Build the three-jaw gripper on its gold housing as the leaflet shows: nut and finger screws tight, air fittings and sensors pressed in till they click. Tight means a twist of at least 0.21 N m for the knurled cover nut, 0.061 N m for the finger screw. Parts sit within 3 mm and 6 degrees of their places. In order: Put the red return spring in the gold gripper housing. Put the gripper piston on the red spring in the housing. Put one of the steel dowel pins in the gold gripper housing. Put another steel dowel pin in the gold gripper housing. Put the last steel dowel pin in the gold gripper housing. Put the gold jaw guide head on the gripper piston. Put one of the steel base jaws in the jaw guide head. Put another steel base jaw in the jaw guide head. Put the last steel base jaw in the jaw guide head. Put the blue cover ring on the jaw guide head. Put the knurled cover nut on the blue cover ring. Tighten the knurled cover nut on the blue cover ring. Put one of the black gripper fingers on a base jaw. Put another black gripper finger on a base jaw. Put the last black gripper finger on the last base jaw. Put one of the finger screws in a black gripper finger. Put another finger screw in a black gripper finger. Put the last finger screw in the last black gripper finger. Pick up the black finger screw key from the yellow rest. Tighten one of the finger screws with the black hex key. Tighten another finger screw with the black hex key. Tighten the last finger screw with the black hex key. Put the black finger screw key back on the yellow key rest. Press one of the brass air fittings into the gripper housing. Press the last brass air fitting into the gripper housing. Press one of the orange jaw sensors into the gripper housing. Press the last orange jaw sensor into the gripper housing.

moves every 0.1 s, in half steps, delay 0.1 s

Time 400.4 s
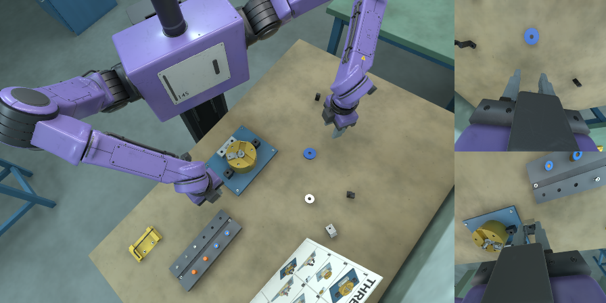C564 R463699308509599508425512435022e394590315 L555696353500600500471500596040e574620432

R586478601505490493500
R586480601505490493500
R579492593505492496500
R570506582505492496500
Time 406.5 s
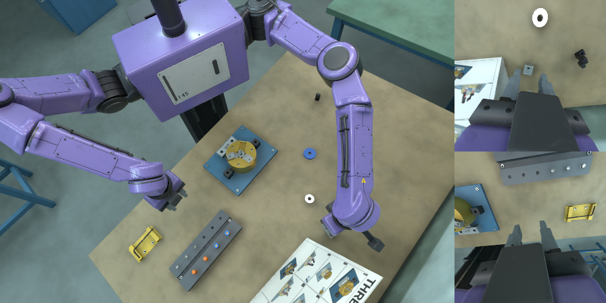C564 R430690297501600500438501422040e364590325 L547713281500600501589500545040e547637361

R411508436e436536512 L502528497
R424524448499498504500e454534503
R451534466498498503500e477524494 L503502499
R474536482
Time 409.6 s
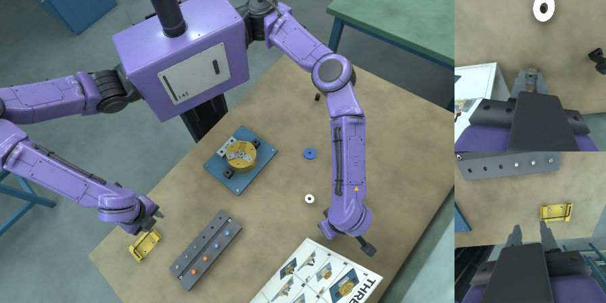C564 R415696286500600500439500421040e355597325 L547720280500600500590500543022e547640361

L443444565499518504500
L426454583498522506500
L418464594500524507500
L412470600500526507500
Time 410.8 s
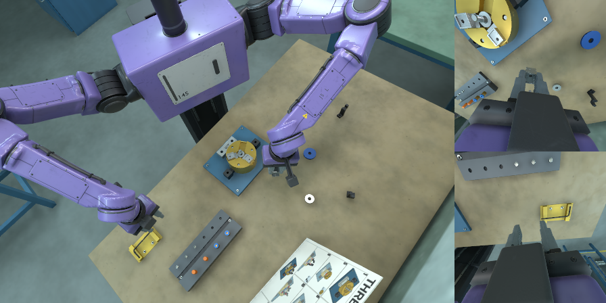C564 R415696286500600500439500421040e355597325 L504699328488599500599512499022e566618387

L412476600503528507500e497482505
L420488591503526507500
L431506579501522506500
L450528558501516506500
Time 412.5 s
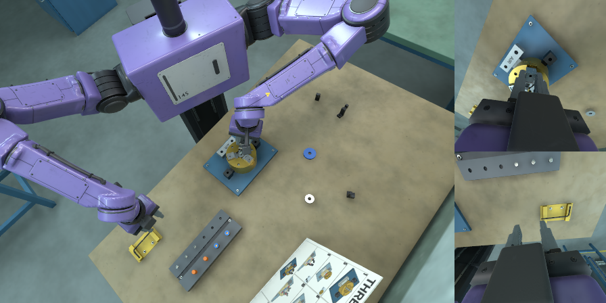C564 R415696286500600500439500421040e355597325 L483704351483598504596518478022e563619383

L498508499
L500506500
L504502498
L506502499499500494500
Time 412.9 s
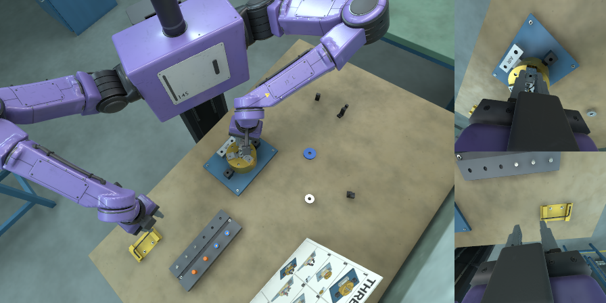C564 R415696286500600500439500421040e355597325 L483705351483598503596518478022e563619382

L503502499497500486500e479484481
L500504500494500477500
L497504501495500472500
L498502499494500477500
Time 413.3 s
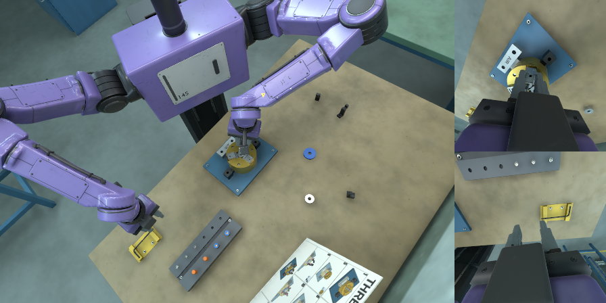C564 R415696286500600500439500421040e355597325 L483705351492600501597508477022e558615377

L497502498
L498502496
L498506499
L500506500
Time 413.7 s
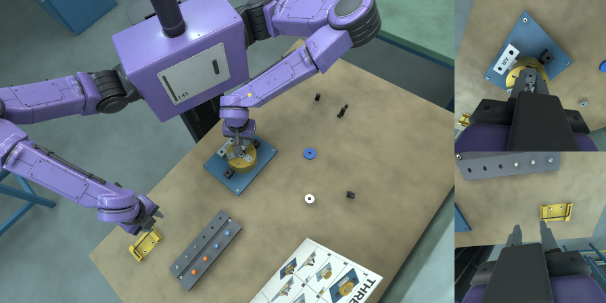C564 R415696286500600500439500421040e355597325 L483706351500600500597500477022e554613374

L501506503
L499504504
L499506504
hold
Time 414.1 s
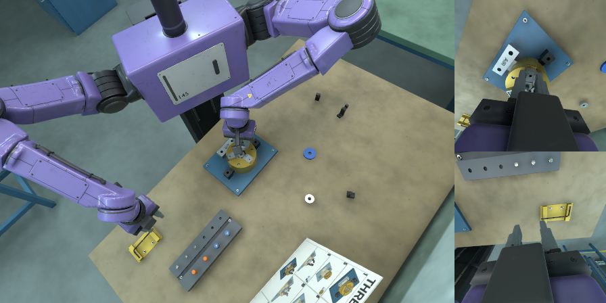C564 R415696286500600500439500421040e355597325 L483707351500600499597500477022e554613374

hold
hold
L500502500500500500518
Le504508498
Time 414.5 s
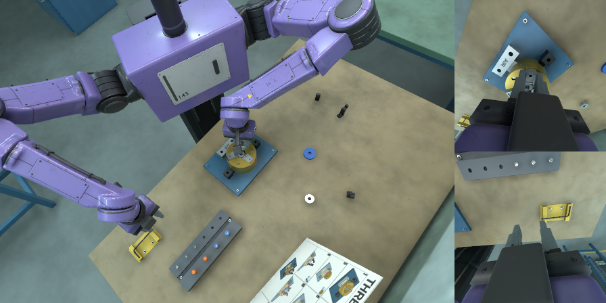C564 R415696286500600500439500421040e355597325 L483708351500600499597500477022e554613374

hold
hold
hold
hold
L501484503500500500520
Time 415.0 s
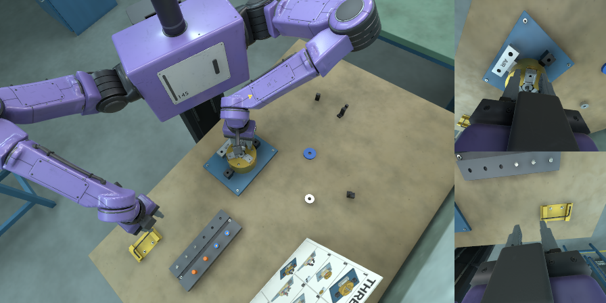C564 R415696286500600500439500421040e355597324 L483708351500600499597500477040e554614374

L502468501
L512444501500498500500
L527436499501492498500
L559456499501484498500
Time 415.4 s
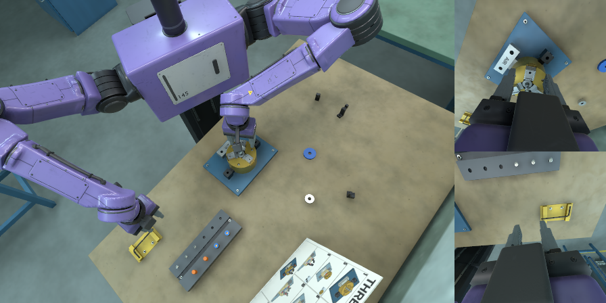C564 R415696286500600500439500421040e355597324 L484701351500600499598500478060e556610379

L589488498500476500500e559512580
L610516496502472501500e568534588
L617528496502468501500e564542590
L619532497501468498500e553542588
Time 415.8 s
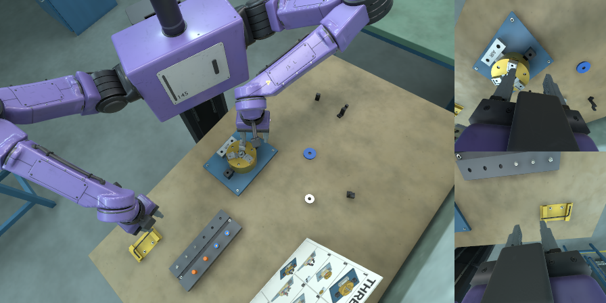C564 R415696286500600500439500421040e355597325 L497699351500600499599500490060e564611390

L616532497501468498500
L616532497501468498500
L617532496501470498500
L614534496499470497500
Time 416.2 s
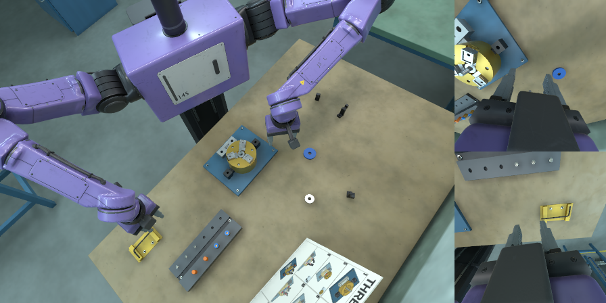C564 R415696286500600500439500421040e355597325 L520705350499600500599501512060e574621410

L607540496499472497500
L583554496499478497500
L554564499501486498500e508534510
L527560499
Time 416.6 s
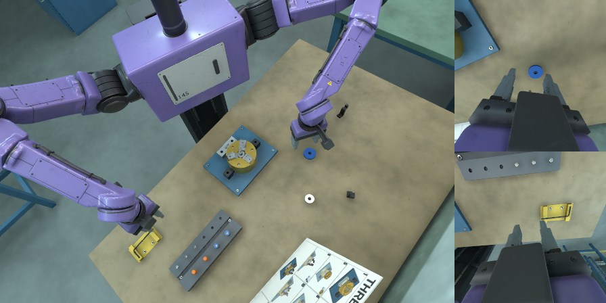C564 R415696286500600500439500421040e355597325 L536711350499600499596501527060e576626417

L510548500
L503526499498498499500
L500512500
hold
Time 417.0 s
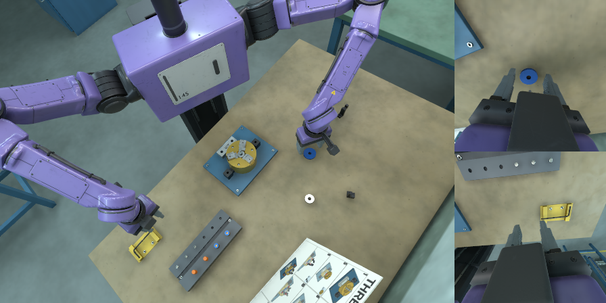C564 R415696286500600500439500421040e355597325 L540720349500600500596500530060e577629416

hold
hold
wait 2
L499510502
L497520501503500499500
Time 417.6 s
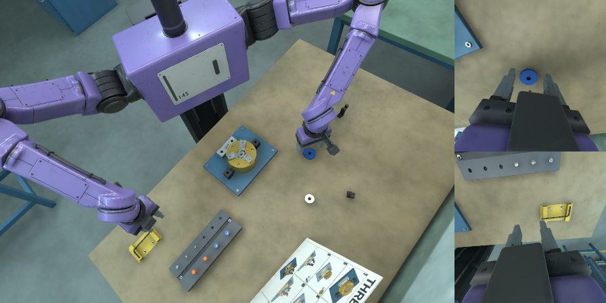C564 R415696286500600500439500421040e355597325 L540720349500600499595500530060e577629416

L498526499
L499524497
L500516500
hold
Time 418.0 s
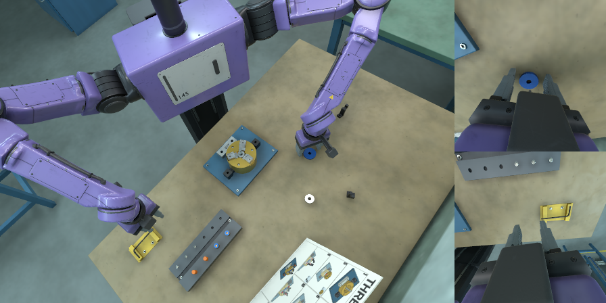C564 R415696286500600500439500421040e355597325 L539724349500600501595500530060e577630413

hold
hold
hold
hold
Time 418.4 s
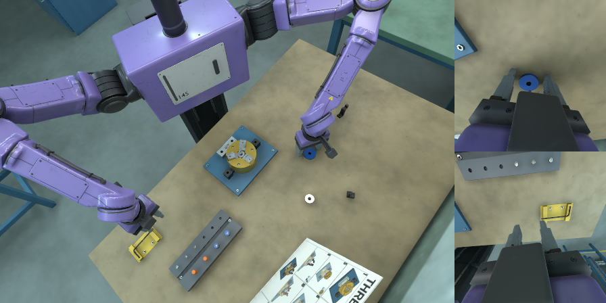C564 R415696286500600500439500421040e355597325 L539725349500600501595500530060e577630412

hold
L500500500500500500479
hold
hold
hold
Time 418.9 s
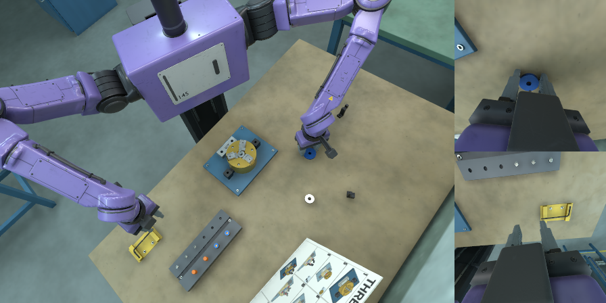C564 R415696286500600500439500421040e355597325 L539725349500600501595500530041e577630412

hold
L500500500500500500496
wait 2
L500494500
L500484500
L493466500500502500500
L481450499500506500500
L460438499500512500500
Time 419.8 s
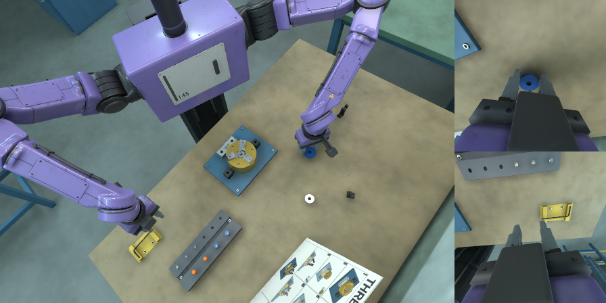C564 R415696286500600500439500421040e355597325 L538720349500600500596500529041e577628414

L436436497500516500500e494470484
L416440495500522500500
L401444495500526500500
L394448495500528500500
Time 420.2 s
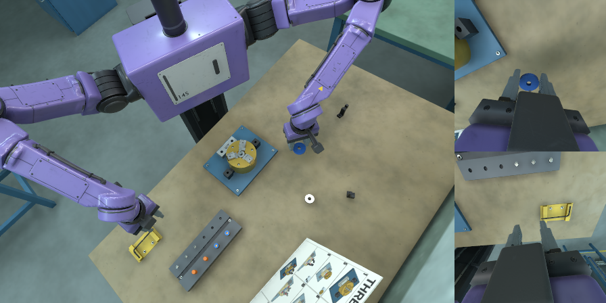C564 R415696286500600500439500421040e355597325 L525709349501600500599499516041e574622408

L390450497501528503500
L389452496501528503500e462458425
L389452496501528503500e455462425
L390452494499528502500e447462425
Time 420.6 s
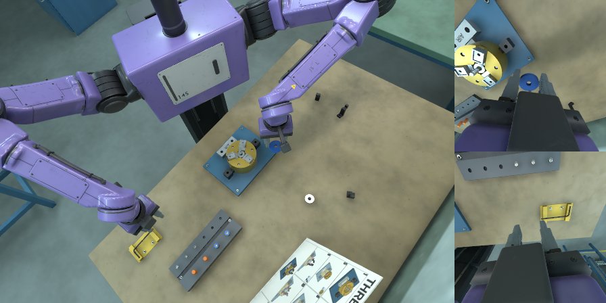C564 R415696286500600500439500421040e355597325 L508701348501600500600499501041e569615398

L391454495499528502500e442464429
L399470496499526502500
L412490497501522503500
L436514497501516503500
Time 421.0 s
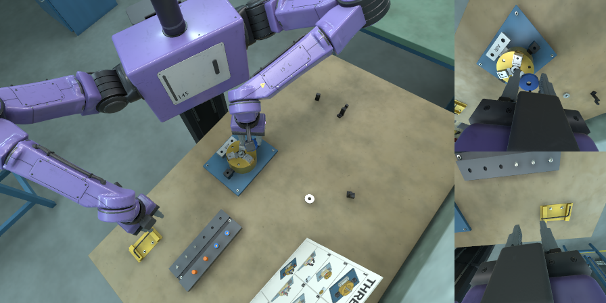C564 R415696286500600500439500421040e355597325 L487694347501600500599499483041e557608381

L459530496501512503500
L481534496
L493526500
L500514500
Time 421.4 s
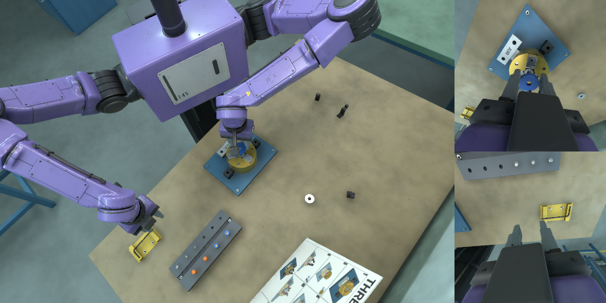C564 R415696286500600500439500421040e355597325 L482700347500600500597500478041e553610375

hold
hold
L500500500
hold
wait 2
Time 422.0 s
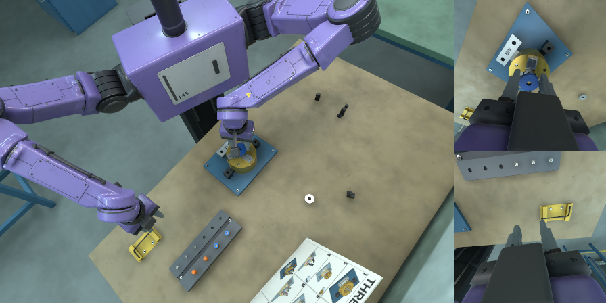C564 R415696286500600500439500421040e355597325 L482700347500600500597500478041e553610375

L499502502
L497506501499500497500
L498510499
L500510500
L500512500
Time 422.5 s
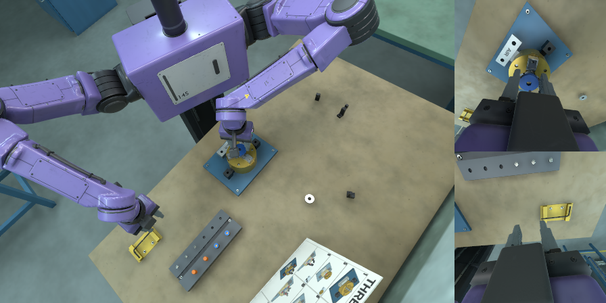C564 R415696286500600500439500421040e355597325 L482702347501600500597499478041e552610374

L502512501
L500512500
L500510500
L500510500
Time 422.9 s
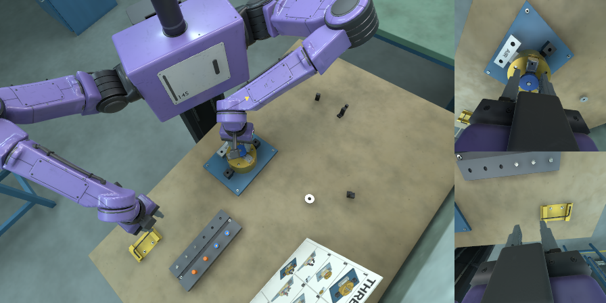C564 R415696286500600500439500421040e355597325 L482704347501600500597499478041e551611373

L500512500
L500512500
L500512500
L500512500e503512495
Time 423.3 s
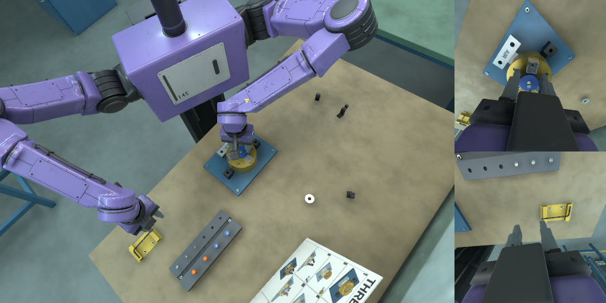C564 R415696286500600500439500421040e355597325 L482706347501600500597499478041e551612372

L500512500
L500508500
hold
hold
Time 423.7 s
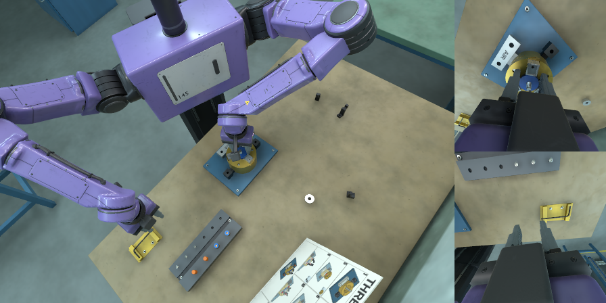C564 R415696286500600500439500421040e355597325 L482708347501600500597499478041e551614371

hold
L500500500500498500514
L500500500500498500508
hold
hold
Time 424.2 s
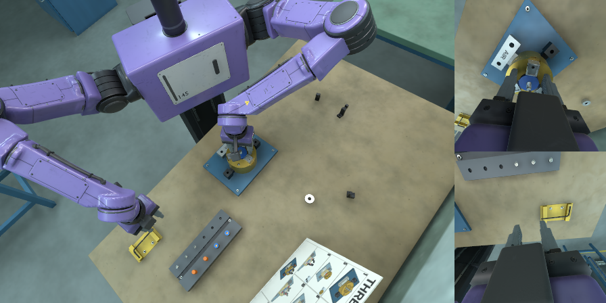C564 R415696286500600500439500421040e355597325 L482708347501600500598499479049e551614371

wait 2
L502484501
L503466499500498500500
L511442491500486500500
L525434481500468500500
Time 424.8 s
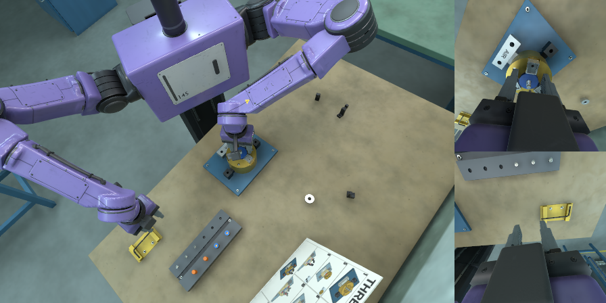C564 R415696286500600500439500421040e355597325 L482704346501600500598499479049e552611374

L549454461500438500500e522474542
L569484446502412501500
L584510434502394501500
L589518430500388500500
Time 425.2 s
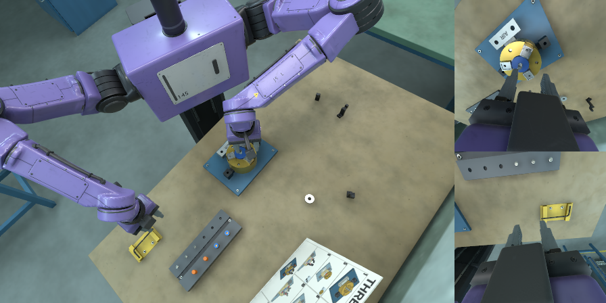C564 R415696286500600500439500421040e355597325 L489697341500600500599500511049e555607379

L589520430498388499500e505494511
L587520434498388499500e502498504
L585520433498388499500e498500499
L588522432498390499500e491500492
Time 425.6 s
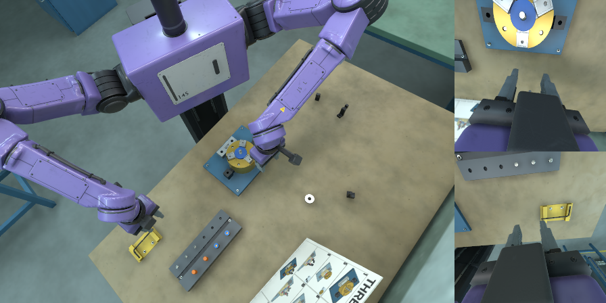C564 R415696286500600500439500421040e355597325 L507701327500600500562500579049e556606382

L589522430498390499500e489502485
L588522432498390499500e485502480
L585522433498390499500e484506474
L582526435498394499500e483514469
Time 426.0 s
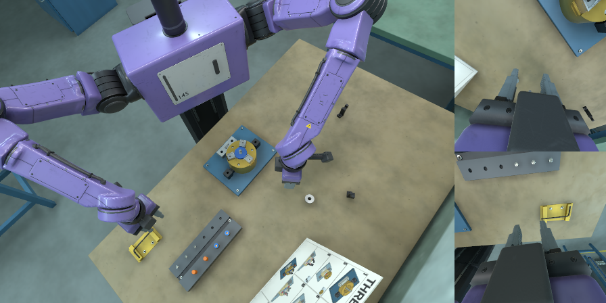C564 R415696286500600500439500421040e355597325 L523705315500600500497500600049e554607379

L568544447500414500500
L548560462500438500500
L525562481500466500500
L510550492
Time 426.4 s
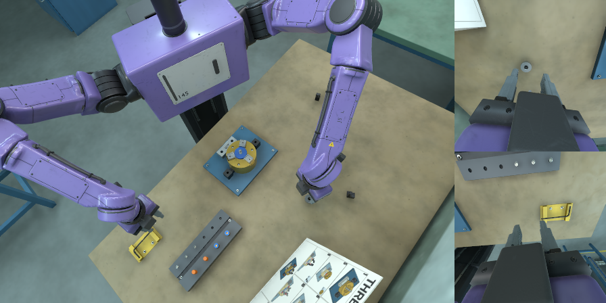C564 R415696286500600500439500421040e355597325 L534713306500600500449499586049e552612372

L501530498
hold
hold
hold
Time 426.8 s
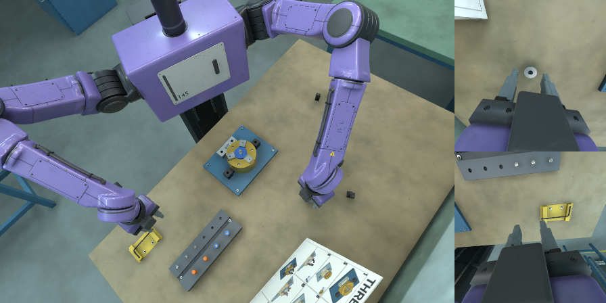C564 R415696286500600500439500421040e355597325 L535718305500600500446500584049e551614371

hold
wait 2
L499512502
L497524501
L497534501
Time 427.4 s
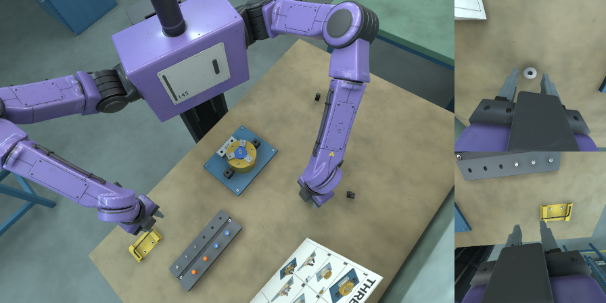C564 R415696286500600500439500421040e355597325 L534720305500600500446500584049e551615370

L500532500
L500522500
L500510500498500499500
hold
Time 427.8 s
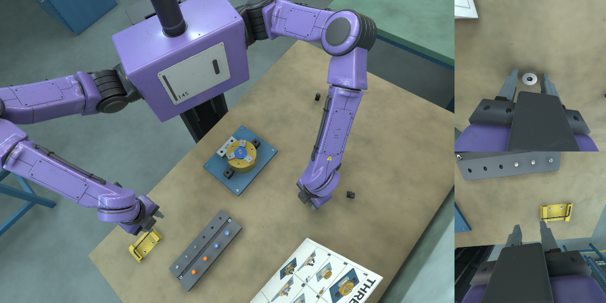C564 R415696286500600500439500421040e355597325 L534724305500600500446500584049e551617369

hold
hold
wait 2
L500498500500500500474
hold
